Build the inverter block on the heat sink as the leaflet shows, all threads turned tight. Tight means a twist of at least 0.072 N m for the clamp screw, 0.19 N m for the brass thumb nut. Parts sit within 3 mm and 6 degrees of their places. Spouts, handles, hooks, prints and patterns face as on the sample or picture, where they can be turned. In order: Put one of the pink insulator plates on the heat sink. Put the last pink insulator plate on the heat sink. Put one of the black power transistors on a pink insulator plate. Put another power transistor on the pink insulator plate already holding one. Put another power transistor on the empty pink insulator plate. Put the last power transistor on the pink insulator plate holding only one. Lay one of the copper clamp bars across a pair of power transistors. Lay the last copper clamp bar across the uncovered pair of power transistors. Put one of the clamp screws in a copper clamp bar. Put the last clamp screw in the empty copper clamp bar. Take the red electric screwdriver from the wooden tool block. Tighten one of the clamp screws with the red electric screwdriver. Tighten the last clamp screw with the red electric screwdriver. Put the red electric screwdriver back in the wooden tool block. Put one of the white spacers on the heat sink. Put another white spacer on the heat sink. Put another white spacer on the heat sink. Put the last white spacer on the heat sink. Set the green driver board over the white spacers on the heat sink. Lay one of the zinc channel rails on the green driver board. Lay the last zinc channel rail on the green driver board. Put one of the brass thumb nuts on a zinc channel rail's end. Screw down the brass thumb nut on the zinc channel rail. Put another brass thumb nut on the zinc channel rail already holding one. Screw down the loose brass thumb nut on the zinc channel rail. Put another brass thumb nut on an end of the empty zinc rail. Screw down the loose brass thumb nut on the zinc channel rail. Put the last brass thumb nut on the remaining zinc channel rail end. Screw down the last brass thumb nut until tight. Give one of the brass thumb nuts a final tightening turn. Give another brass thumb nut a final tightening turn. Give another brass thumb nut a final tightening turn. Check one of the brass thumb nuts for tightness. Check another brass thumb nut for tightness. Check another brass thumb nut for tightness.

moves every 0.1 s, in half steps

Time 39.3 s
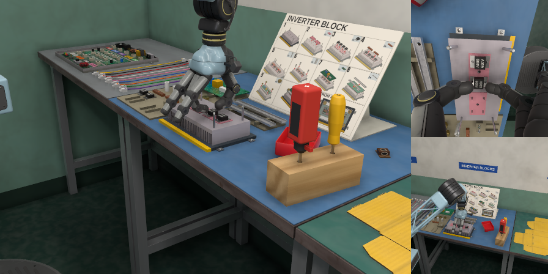C524 R504601527497600501416498446022t500476658i530621659m500521660r470623658e440467456

R478458531
R459464559r500502498
R445478583
R438490592498500500500
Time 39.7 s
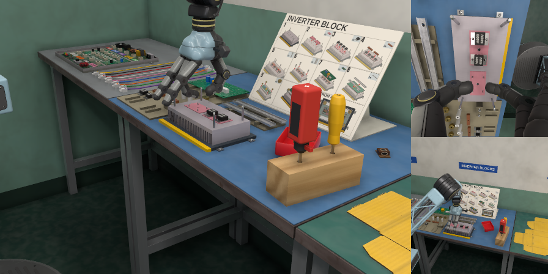C524 R496594538498600501416498446022t500476658i530624657m500521660r470622660e437460463

R435498594
R433500597t500501500e505490560
R435500596e507494560
R435500594500498500500e508494564
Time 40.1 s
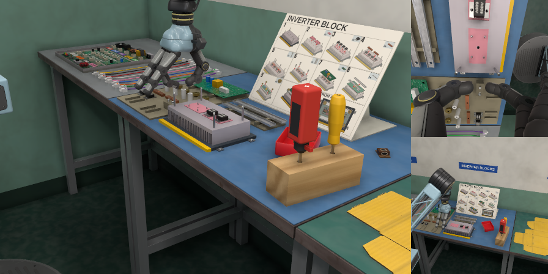C524 R482594559498600500416498446022t500476658i530624657m500521660r470623659e438457476

R435500596e506494568
R435500596500500500500e504498570
R435500596e504502570
R435502594498500500500
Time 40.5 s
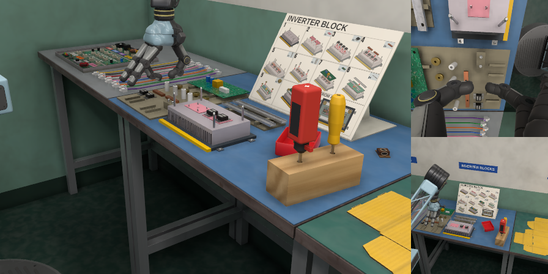C524 R469594577498600499416498446021t500477658i530624657m500521660r470623659e438456492

R438516588
R447540579
R461552559
R474550537
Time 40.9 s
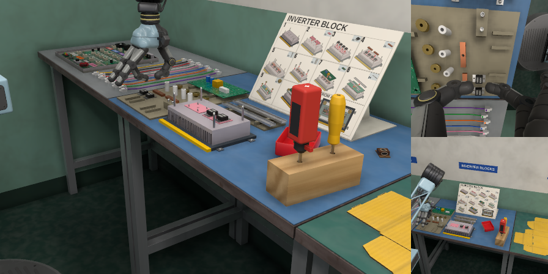C524 R456601596498600498416497446021t500477658i530624657m500521660r470623659e441460508

R488532518
R497514504
R500502500
hold
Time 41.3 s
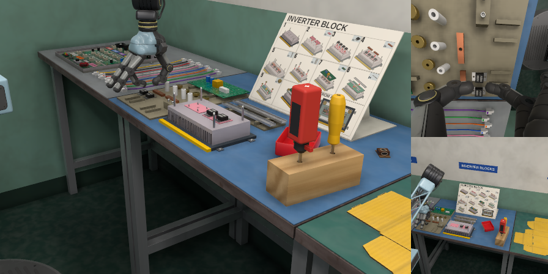C524 R454606598498600498416497446021t500477658i530624657m500521660r470623659e443463511

hold
R500516500
R500530500
R498532500
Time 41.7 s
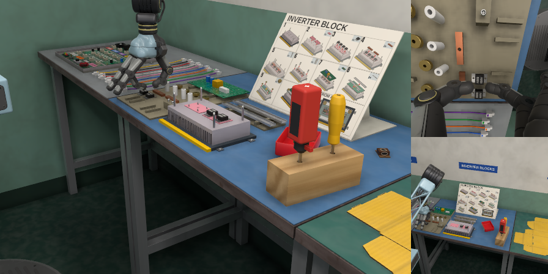C524 R454609599498600499416498446021t500477658i530624657m500521660r470623658e444464512

R498524500
R500518498
R500514500
hold
